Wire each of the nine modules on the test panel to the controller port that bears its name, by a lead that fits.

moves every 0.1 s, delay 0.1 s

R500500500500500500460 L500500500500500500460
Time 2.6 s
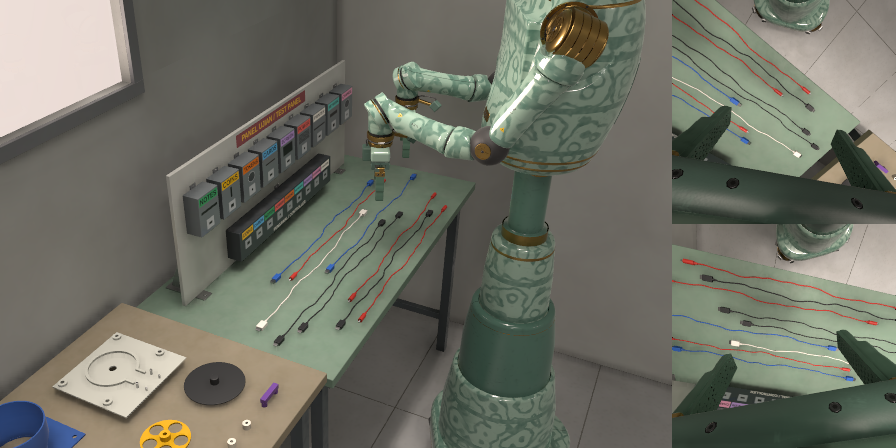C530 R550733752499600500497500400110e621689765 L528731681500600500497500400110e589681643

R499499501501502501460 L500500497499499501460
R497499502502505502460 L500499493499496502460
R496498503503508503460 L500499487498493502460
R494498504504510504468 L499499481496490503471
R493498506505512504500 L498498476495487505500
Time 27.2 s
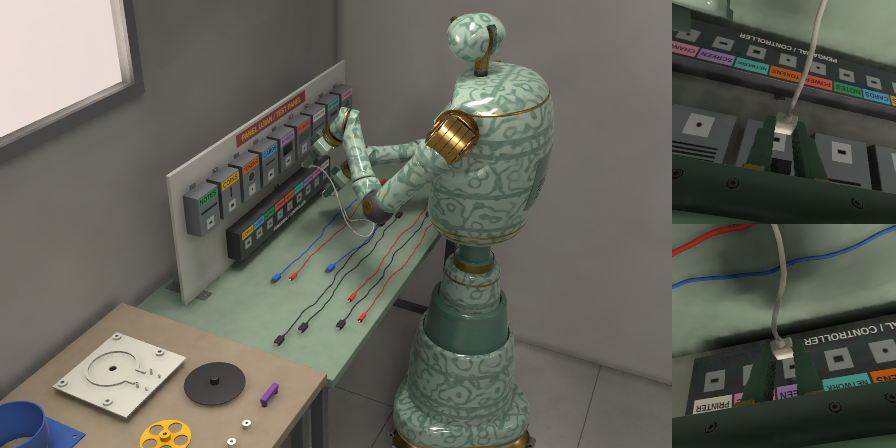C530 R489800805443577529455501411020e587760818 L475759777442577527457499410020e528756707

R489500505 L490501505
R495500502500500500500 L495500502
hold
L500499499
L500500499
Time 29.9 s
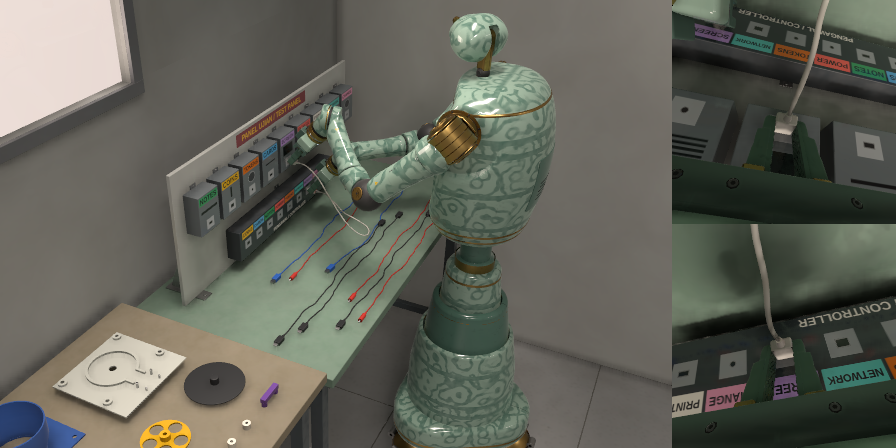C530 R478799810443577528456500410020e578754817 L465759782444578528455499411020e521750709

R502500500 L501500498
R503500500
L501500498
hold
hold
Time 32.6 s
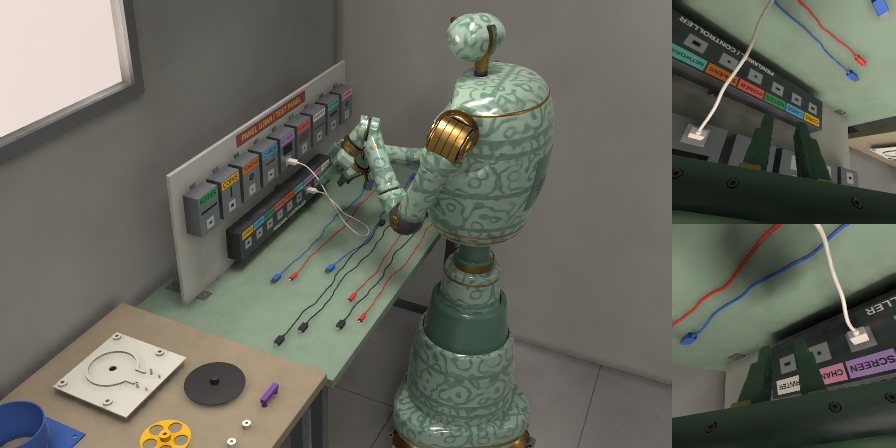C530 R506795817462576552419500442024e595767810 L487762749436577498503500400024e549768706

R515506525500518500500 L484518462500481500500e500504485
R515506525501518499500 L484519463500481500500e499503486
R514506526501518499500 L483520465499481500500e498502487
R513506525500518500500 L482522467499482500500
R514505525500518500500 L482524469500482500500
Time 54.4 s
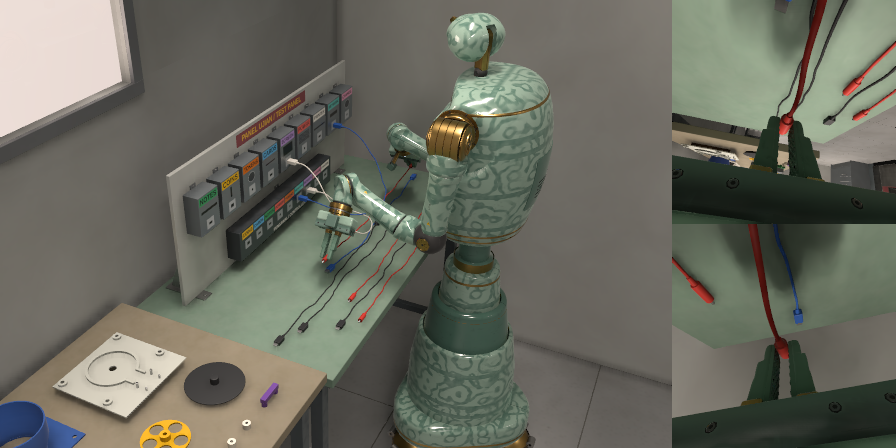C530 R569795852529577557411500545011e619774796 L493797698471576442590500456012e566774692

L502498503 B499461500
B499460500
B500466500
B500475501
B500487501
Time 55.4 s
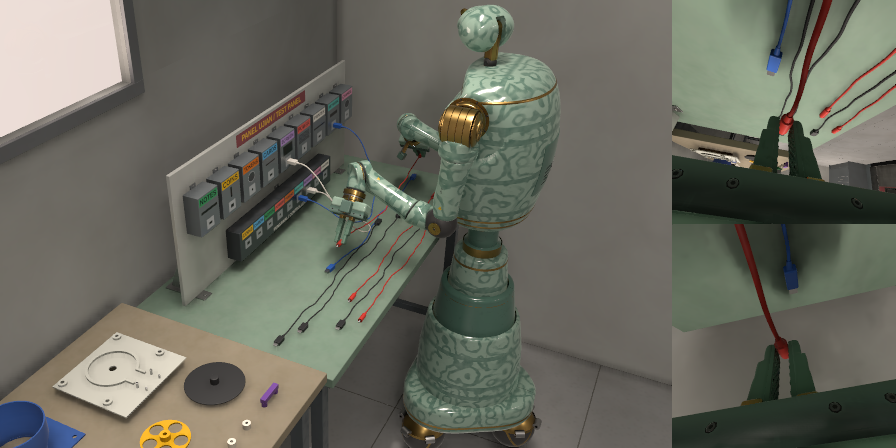C530 R579796872529577557411500545011e629774817 L503797719472576442590500456012e576774712

hold
L500500499
hold
hold
hold
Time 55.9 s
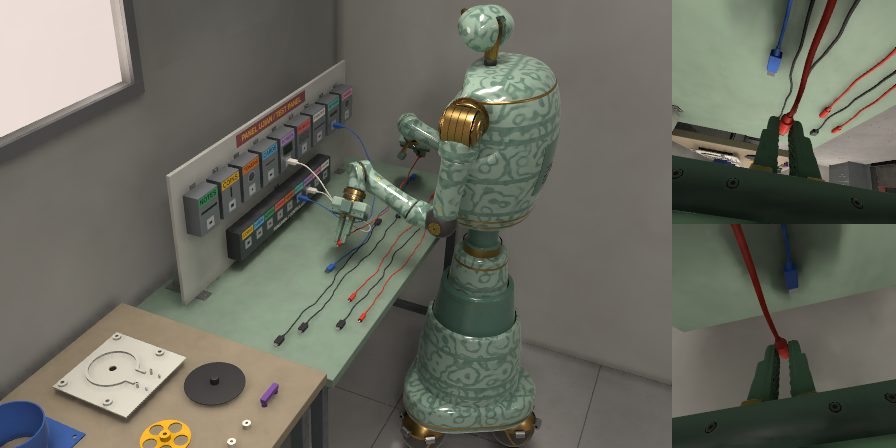C530 R579796873529577557411500545011e629774817 L503797719471576442590500456012e577774712

hold
hold
hold
R497497500500497500500 L502499505500502500500
R493494500500494500500 L504499512500505500500
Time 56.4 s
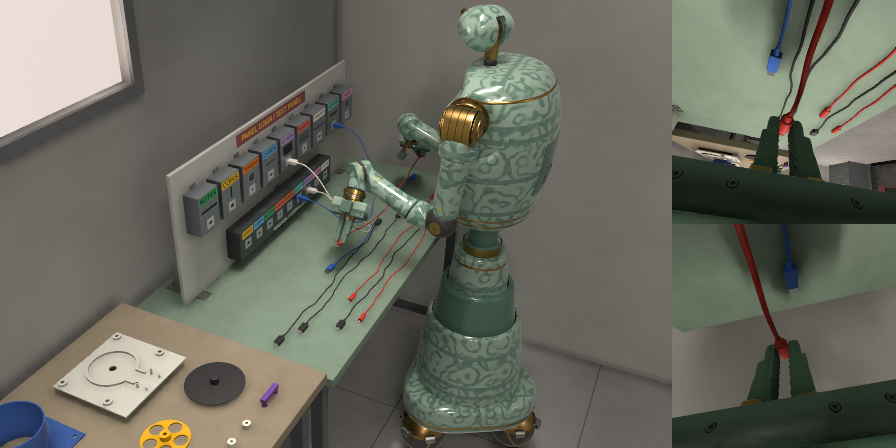C530 R579796873528577557410500544011e629774817 L503797719471576442590500456012e577774713

R489490500500490500500 L506500520500509500500
R486487500500486500500 L507500526500511500500
R483486500500484500500 L509500533500514500500
R481485499500483500500 L511500539500517500500e501500498
R481485499500483500500 L512500541500518500500e498500497
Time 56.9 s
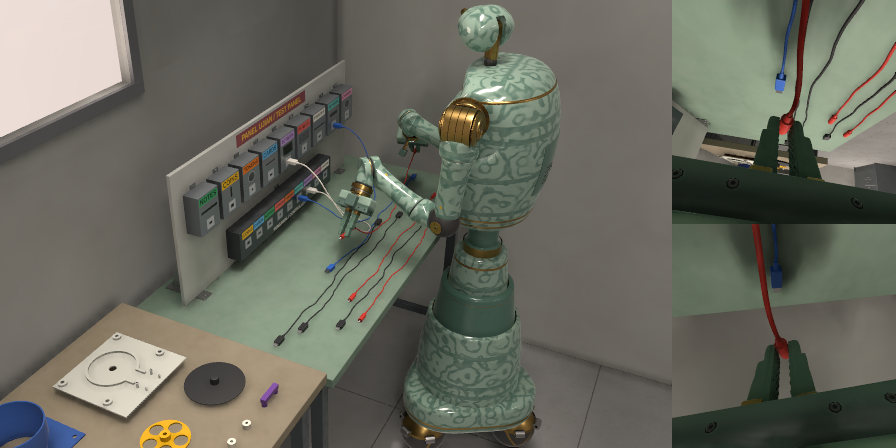C530 R572789873514577563402500522011e629774823 L507797733460576449578500438012e579774713

R481484499500483501500 L512500542500518500500e497500501
R481484499500482501500 L512500542500518500500e496500503
R481484499500482500500e499496521 L512500543501518500500e495499504
R481484499500483500500e497495521 L512500543501518500500e493499505
R480484499499483500500e496495519 L512500543500518500500e491498506
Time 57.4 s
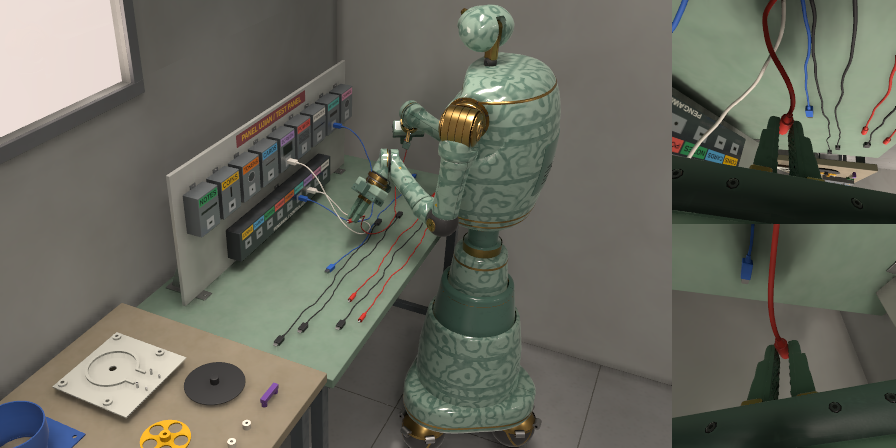C530 R561780872492576564401500488011e629772833 L514797757445576466553500415012e576774715

R481484499499483500500 L513499543500519500500e490498508
R481484498500482500500 L513499543500519500500e489498509
R481484498500482501500 L513500543500518500500e488497510
R481484498500483501500 L512500544501518500500e486495512
R480484498500483500500 L508500544501519499500e482494514
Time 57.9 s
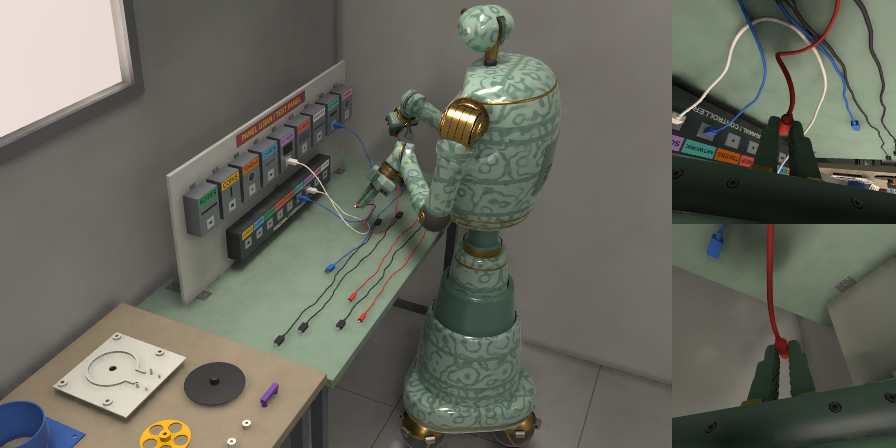C530 R551773871473576559409500459011e627770841 L520797778436575484524500403012e572773719

R480485498500482500500 L503501544500519499500e478492515
R480486499500482500500 L495501544500518500500e472489516
R480486499499483500500 L488502543501518500500
R480487499499483500500 L479503538501518499500
R479487499500482501500 L471503533501519499500
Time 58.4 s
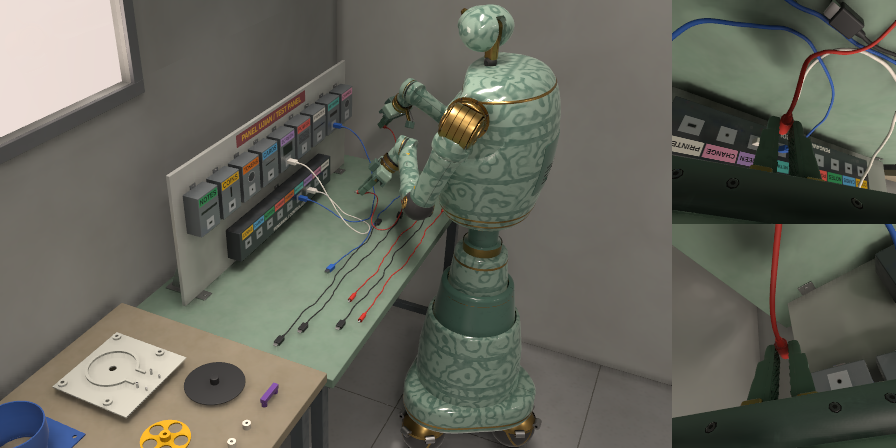C530 R539764870454577545430500429011e623763854 L519798805435575509486500401012e555766729

R478489500500482501500 L468503528501518500500
R478490502500483500500 L467503523501517500500e463478502
R477492504500487500500 L467502519500513500500e468479503
R476494506500491501500 L469501516500509500500
R477497508 L473501513501505499500
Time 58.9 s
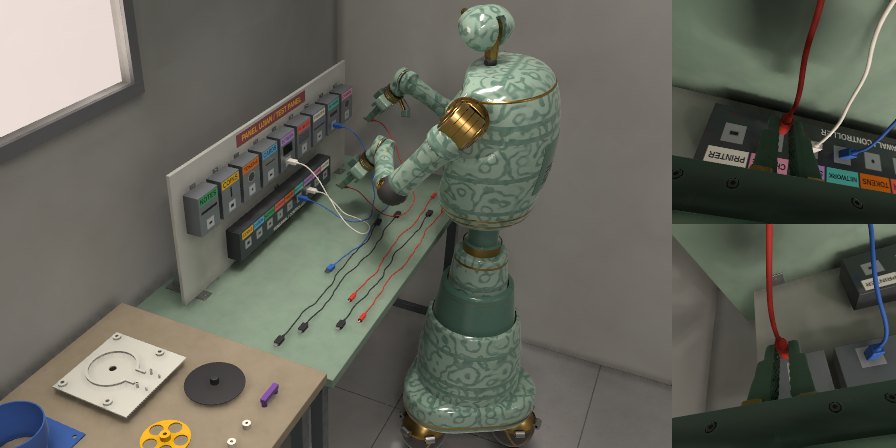C530 R528759871444576531452500412011e619757862 L503800818440575526460499408012e540757731

R480499509 L477500511
R485500506500500500500 L483500508
R490500505 L488500505
L494499503
R499500500
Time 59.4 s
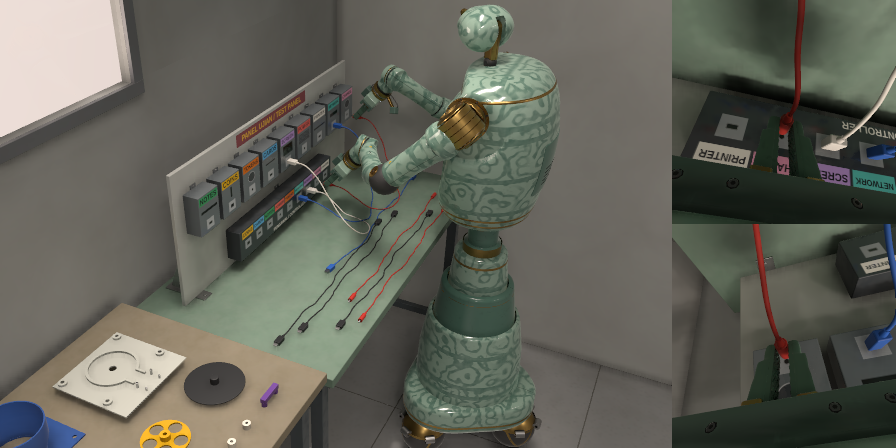C530 R517758875442576529456500410011e612754863 L492801823441576529456500410012e536751737

hold
hold
hold
hold
R498498503499500500500 L496500500500501500500
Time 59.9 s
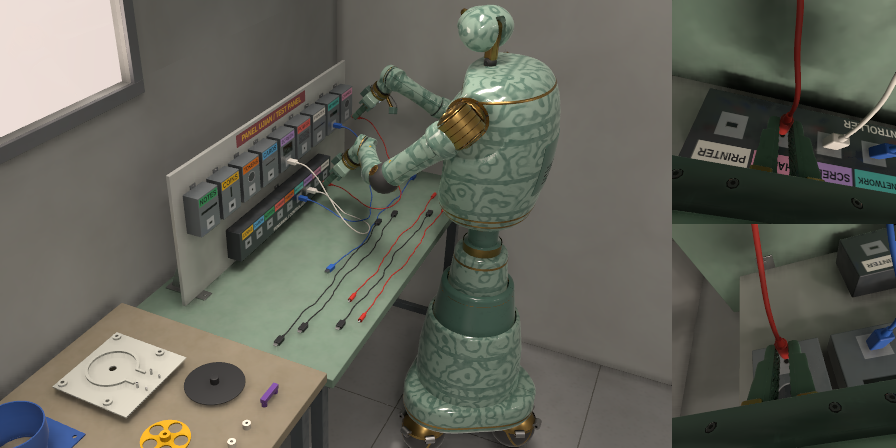C530 R517759875442576529455500410011e612754863 L492801823441576529456500410012e536751737

R495497506 L492500500
R494498505 L492500500500501500500
R495499502500500501500 L494499501
R496499502 L496499502
R496499502 L497499503
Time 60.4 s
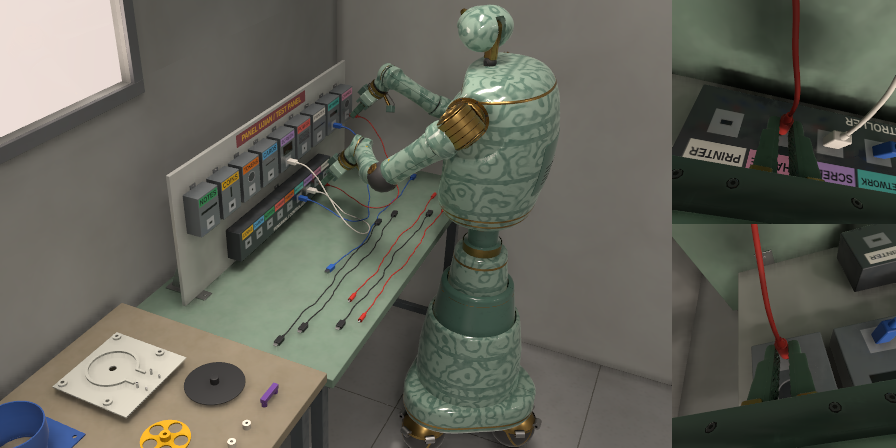C530 R515758877442576528455499410011e610753863 L489801824442576530455500411012e534750737

L497500501
hold
hold
hold
hold
R496499502 L495500502
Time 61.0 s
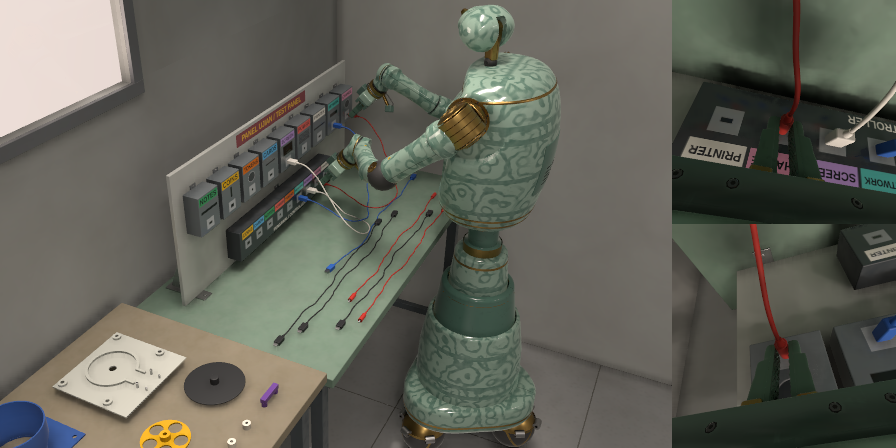C530 R514758878442576528456499410011e609752863 L488801824442576530455500411012e534749738

R492499504 L492499504
R491499505 L491499504
R491499505 L490500505
R491499505
hold
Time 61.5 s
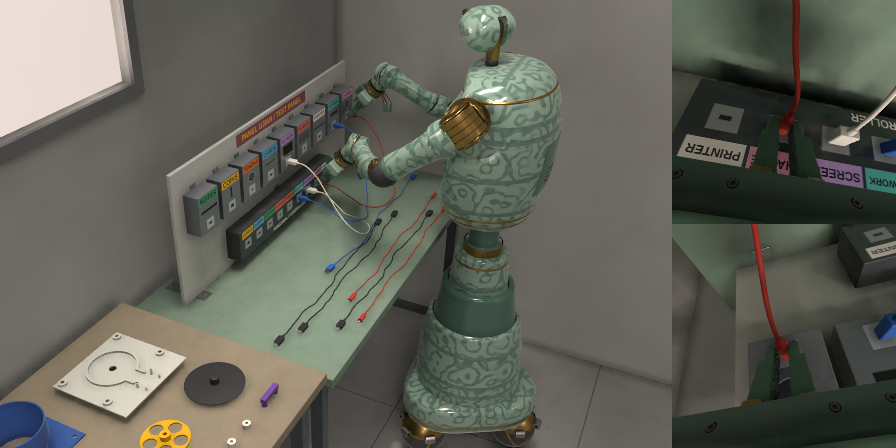C530 R512758878443577528456499410011e607751863 L486801825443577529455500411012e534747740

hold
R499499501 L498500501
R502499499 L502499499
R503499499
L502499499
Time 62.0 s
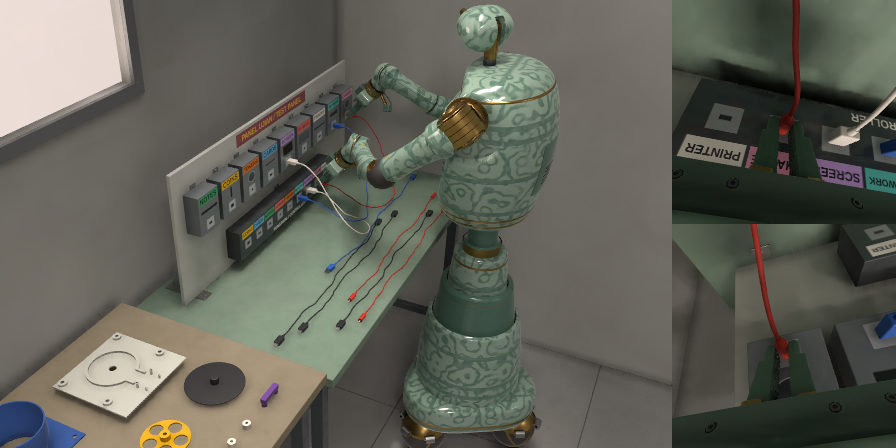C530 R512758878441576528456499410011e608752863 L486801825442576530455500411012e534748739

R502499499
hold
R502499499500500500511 L502499499500500500511
hold
hold
L500500499
